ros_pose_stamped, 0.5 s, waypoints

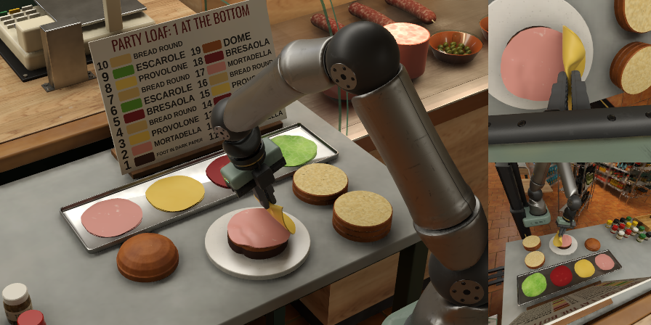R 126 -424 105, -34 0 -94, -94 1 34, 5. Camera 820 605 1070, -43 -69 -58, -84 53 -1
pose: {position: {x: 0.1257, y: -0.4242, z: 0.1049}, orientation: {x: 0.695, y: -0.699, z: -0.120, w: 0.121}}
gripper: {position: 0.0047}

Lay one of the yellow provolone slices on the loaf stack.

pose: {position: {x: 0.1631, y: -0.4239, z: 0.0765}, orientation: {x: 0.695, y: -0.698, z: -0.124, w: 0.123}}
gripper: {position: 0.0357}
